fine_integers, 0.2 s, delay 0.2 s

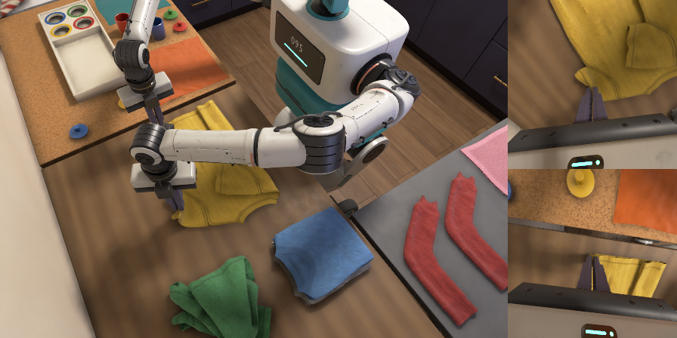R 516 -134 26, 0 0 -100, -100 -1 0, 4. L 576 135 45, 1 0 -100, -89 45 0, 4. Base. Camera 594 540 808, -26 -44 -86, -86 52 -1
51639,-13397,2614,-22278,22081,-15,420,57632,13547,4501,-16485,26657,-17,428,0,0,0

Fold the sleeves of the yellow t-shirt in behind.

50346,-13414,4026,-22069,21856,-441,192,54620,13574,7677,-18860,25083,-112,122,-21,0,0
